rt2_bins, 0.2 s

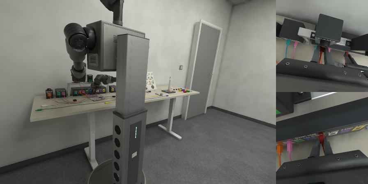R 680 -160 51, 63 -11 -77, -18 -98 0, 15. L 713 16 179, 51 -10 -86, -18 -98 1, 15. Base. Camera -710 565 429, 67 -70 -23, -71 -70 6

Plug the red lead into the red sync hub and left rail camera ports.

0 128 128 128 128 128 128 255 128 128 128 128 128 128 255 128 128 128
